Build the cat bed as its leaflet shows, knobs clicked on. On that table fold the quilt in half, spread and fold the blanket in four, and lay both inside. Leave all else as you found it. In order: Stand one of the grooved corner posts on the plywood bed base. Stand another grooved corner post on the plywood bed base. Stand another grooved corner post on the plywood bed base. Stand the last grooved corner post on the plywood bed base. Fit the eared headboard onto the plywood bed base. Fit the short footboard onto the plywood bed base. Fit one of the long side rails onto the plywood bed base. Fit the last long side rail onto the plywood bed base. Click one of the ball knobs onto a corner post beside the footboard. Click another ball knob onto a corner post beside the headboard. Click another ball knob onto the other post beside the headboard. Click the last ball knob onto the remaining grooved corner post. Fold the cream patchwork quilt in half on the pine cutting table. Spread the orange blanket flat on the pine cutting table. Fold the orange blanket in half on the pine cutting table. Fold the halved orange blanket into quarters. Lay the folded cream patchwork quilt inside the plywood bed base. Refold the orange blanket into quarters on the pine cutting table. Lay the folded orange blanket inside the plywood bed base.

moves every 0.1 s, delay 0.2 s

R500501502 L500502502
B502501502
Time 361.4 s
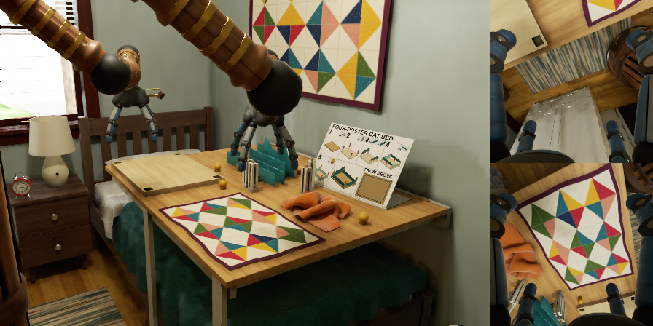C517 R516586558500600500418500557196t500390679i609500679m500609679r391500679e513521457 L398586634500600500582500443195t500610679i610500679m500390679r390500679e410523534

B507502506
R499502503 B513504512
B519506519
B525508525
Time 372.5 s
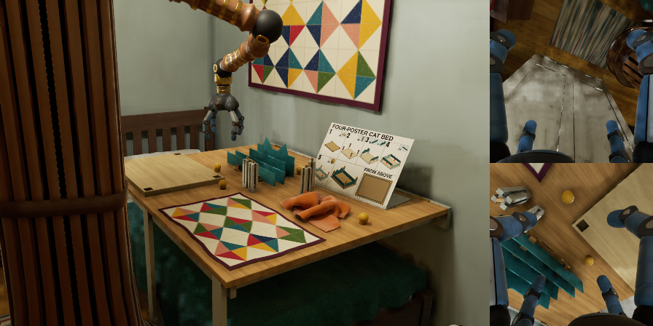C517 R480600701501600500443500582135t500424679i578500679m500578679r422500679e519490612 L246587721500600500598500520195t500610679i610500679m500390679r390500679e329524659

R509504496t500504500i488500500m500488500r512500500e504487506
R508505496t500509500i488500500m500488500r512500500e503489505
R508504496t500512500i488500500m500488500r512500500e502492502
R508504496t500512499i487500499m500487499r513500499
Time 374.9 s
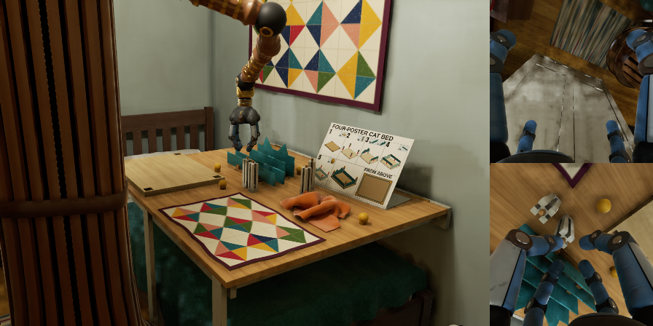C517 R504613693500600500442500581041t500469679i530500679m500530679r470500679e521485608 L246587721500600500598500520195t500610679i610500679m500390679r390500679e329524659

R504503497
R503502498
R501501498
hold
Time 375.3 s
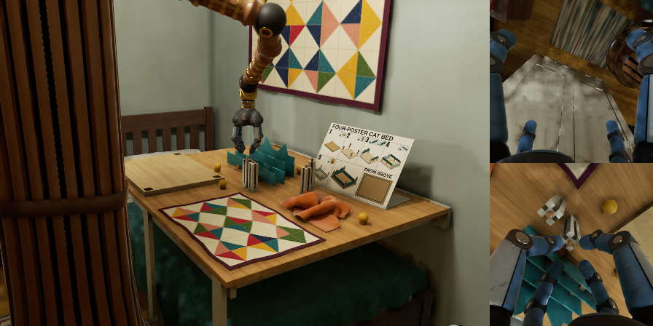C517 R506614692500600500442500581042t500469679i530500679m500530679r470500679e520485607 L246587721500600500598500520195t500610679i610500679m500390679r390500679e329524659

hold
hold
R499503499i498500500m500498500r502500500
R499506499t500504498i493500497m500493497r507500497
R499510499t500502500i498500500m500498500r502500500
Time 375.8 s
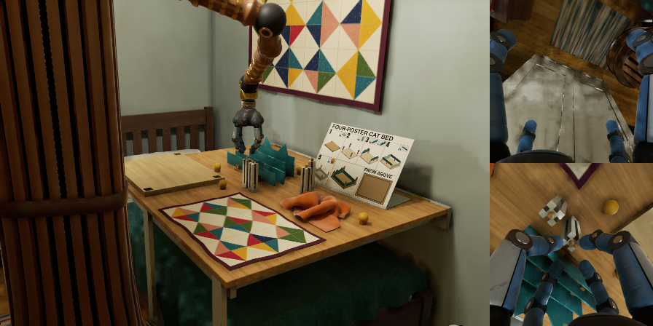C517 R506615692500600500442500581041t500469679i530500679m500530679r470500679e520486607 L246587721500600500598500520195t500610679i610500679m500390679r390500679e329524659

R499513499t500503499i496500498m500496498r504500498
R499514499500501500500t500506498i490500496m500490496r510500496
R499514498t500499500i499500500m500499500r501500500e498505507
R499514498t500503499i496500498m500496498r504500498
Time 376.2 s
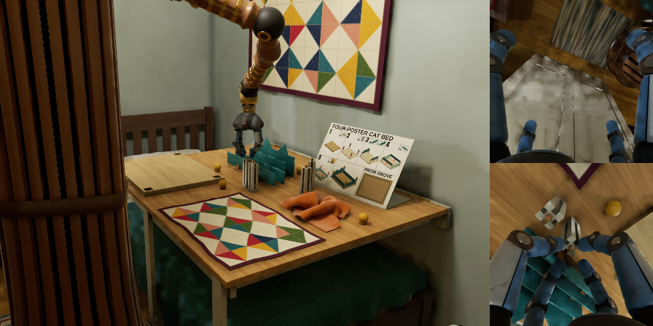C517 R506620692500600500442500582031t500474677i524500677m500524677r476500677e519489608 L246587721500600500598500520195t500610679i610500679m500390679r390500679e329524659

R499514499t500497502i507500503m500507503r493500503
R499511499
R500508499i506500503m500506503r494500503
R499504499m500502501r498500501
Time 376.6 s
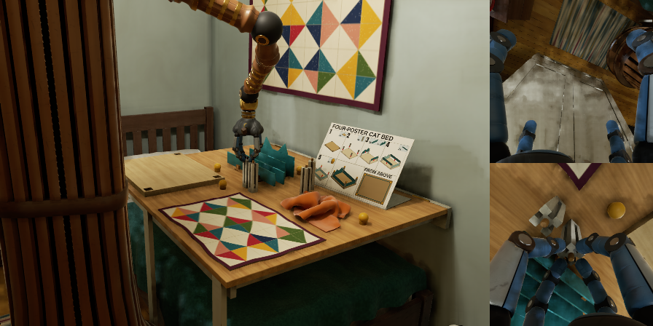C517 R506626692500600500442500582033t500473678i526500678m500526678r474500678e518492610 L246587721500600500598500520195t500610679i610500679m500390679r390500679e329524659

Ri501500501
hold
Ri499500500
Rt500502500i496500499m500498500r502500500
Rt500505500i494500499m500495500r505500500
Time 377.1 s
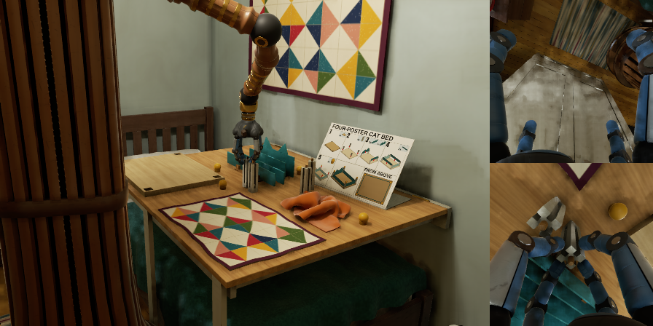C517 R506627692500600500442500582036t500472679i528500679m500528679r472500679e517493610 L246587721500600500598500520195t500610679i610500679m500390679r390500679e329524659

Ri495500500
R500500499500501500500t500505500i496500500m500495500r505500500
Rt500501500i499500500m500499500r501500500
R499501499t500509495i487500493m500487493r513500493
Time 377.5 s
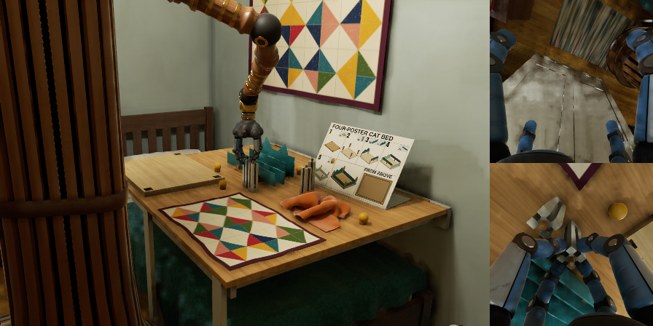C517 R506627692500600500443500582029t500476679i524500679m500524679r476500679e517493610 L246587721500600500598500520195t500610679i610500679m500390679r390500679e329524659

Rt500518489i474500484m500474484r526500484
Rt500524485i466500477m500466477r534500477
hold
Rr532500479
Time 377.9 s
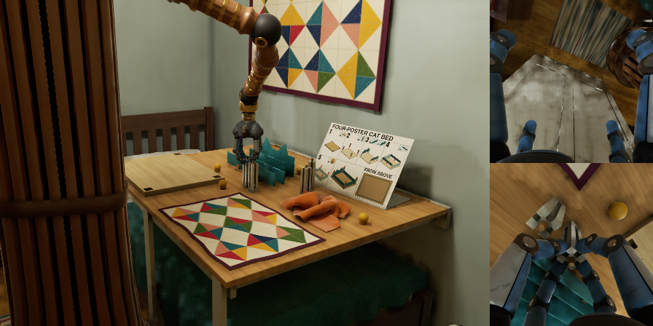C517 R506627692500600500443500582024t500479678i522500678m500522678r478500678e517493610 L246587721500600500598500520195t500610679i610500679m500390679r390500679e329524659

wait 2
R499496499
R499493499
R499489499
R499486499
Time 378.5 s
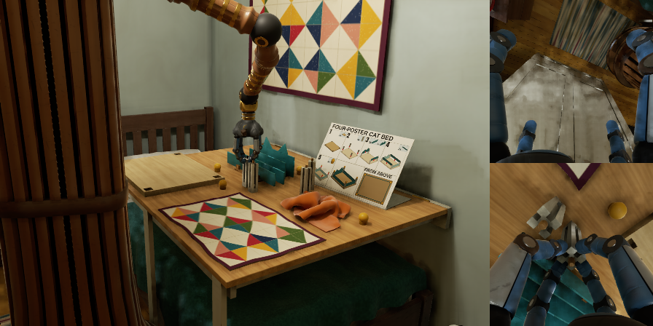C517 R506626692500600500443500582024t500479678i522500678m500522678r478500678e518492610 L246587721500600500598500520195t500610679i610500679m500390679r390500679e329524659

R499485499
R499486499
R499488500
R499491500
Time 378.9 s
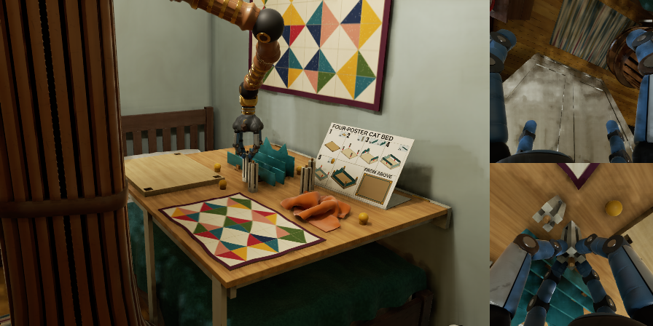C517 R506619692500600500443500582024t500479678i522500678m500522678r478500678e519489608 L246587721500600500598500520195t500610679i610500679m500390679r390500679e329524659

hold
hold
hold
R496493498
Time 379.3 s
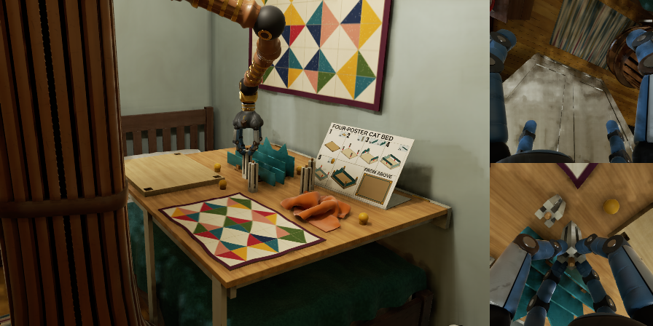C517 R506617692500600500443500582024t500479678i522500678m500522678r478500678e520487608 L246587721500600500598500520195t500610679i610500679m500390679r390500679e329524659

R492485497e505486501
R484481495e508474508
R474481492e507475509
R462488488e503488504
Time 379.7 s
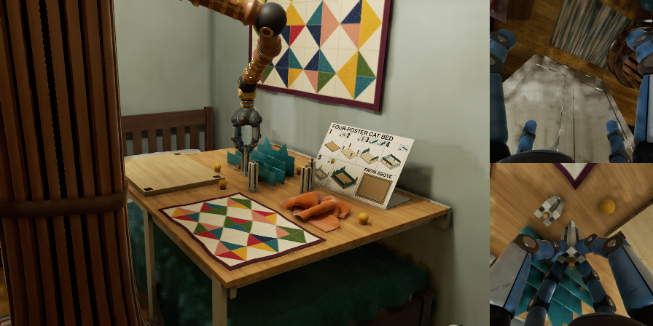C517 R502612692500600500443500582024t500479678i522500678m500522678r478500678e522482608 L246586721500600500598500520195t500610679i610500679m500390679r390500679e329524659

R454496486e501494510
R452501484500501500500e501493516
R452502484e499501512
R451503484
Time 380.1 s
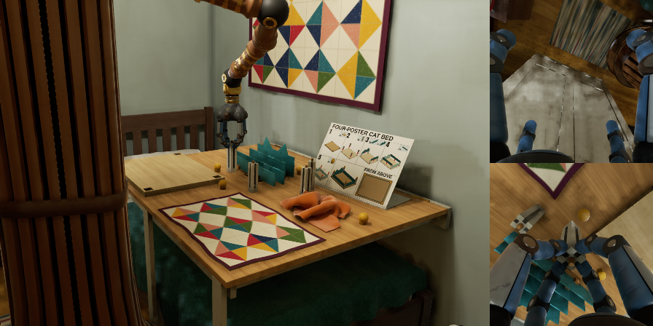C517 R486609687500600500443500582024t500479678i522500678m500522678r478500678e523478610 L246587721500600500598500520195t500610679i610500679m500390679r390500679e329524659

R451503484
R451502485500501501500e494516509
R451502484e495507522
R451503484e493510525
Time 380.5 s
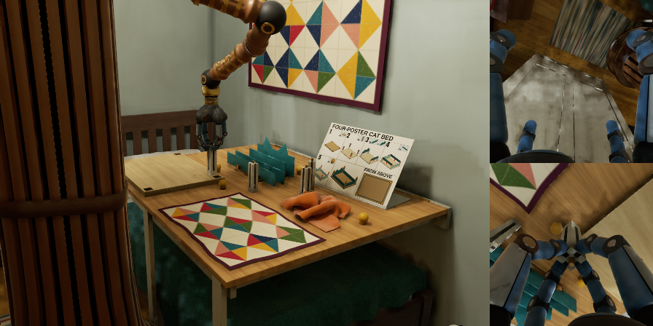C517 R465610681500600500444500583024t500479678i522500678m500522678r478500678e521483613 L246587721500600500598500520195t500610679i610500679m500390679r390500679e329524659

R451503485e490519518
R451502485500501500500
R452502484
R452503484
